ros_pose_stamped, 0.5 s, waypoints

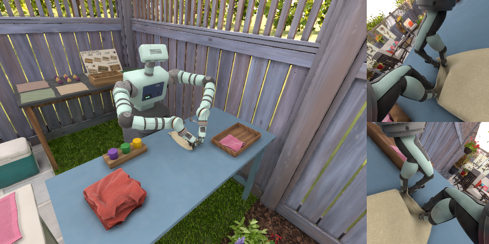R 607 -33 14, -2 21 -98, 97 23 3, 0, tips 13 30 105, 19 42 106, 7 42 105. L 614 34 14, -4 -2 -100, -79 61 2, 0, tips 14 -29 106, 17 -42 105, 7 -43 106. Base. Camera 1215 -728 775, -60 60 -53, 68 73 4
right_pose: {position: {x: 0.6072, y: -0.0331, z: 0.0140}, orientation: {x: -0.614, y: -0.782, z: -0.077, w: 0.074}}
right_gripper: {position: 0.0000}
right_thumb: {thumb_x: 0.0131, thumb_y: 0.0298, thumb_z: 0.1048}
right_index: {index_x: 0.0189, index_y: 0.0423, index_z: 0.1056}
right_middle: {middle_x: 0.0069, middle_y: 0.0420, middle_z: 0.1053}
left_pose: {position: {x: 0.6140, y: 0.0338, z: 0.0137}, orientation: {x: 0.440, y: -0.898, z: -0.001, w: 0.023}}
left_gripper: {position: 0.0003}
left_thumb: {thumb_x: 0.0143, thumb_y: -0.0294, thumb_z: 0.1056}
left_index: {index_x: 0.0175, index_y: -0.0420, index_z: 0.1054}
left_middle: {middle_x: 0.0069, middle_y: -0.0426, middle_z: 0.1060}
base: {forward: 0.0000, left: 0.0000, turn_left: 0.000}

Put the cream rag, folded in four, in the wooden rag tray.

right_pose: {position: {x: 0.6040, y: -0.0339, z: 0.0310}, orientation: {x: -0.615, y: -0.782, z: -0.077, w: 0.074}}
right_thumb: {thumb_x: 0.0165, thumb_y: 0.0586, thumb_z: 0.0909}
right_index: {index_x: 0.0148, index_y: 0.0225, index_z: 0.0953}
right_middle: {middle_x: 0.0038, middle_y: 0.0322, middle_z: 0.0997}
left_pose: {position: {x: 0.6106, y: 0.0345, z: 0.0291}, orientation: {x: 0.439, y: -0.898, z: -0.001, w: 0.023}}
left_gripper: {position: 0.0000}
left_thumb: {thumb_x: 0.0161, thumb_y: -0.0617, thumb_z: 0.0905}
left_index: {index_x: 0.0155, index_y: -0.0216, index_z: 0.0955}
left_middle: {middle_x: 0.0044, middle_y: -0.0325, middle_z: 0.1006}
base: {forward: 0.0000, left: -0.0001, turn_left: 0.000}
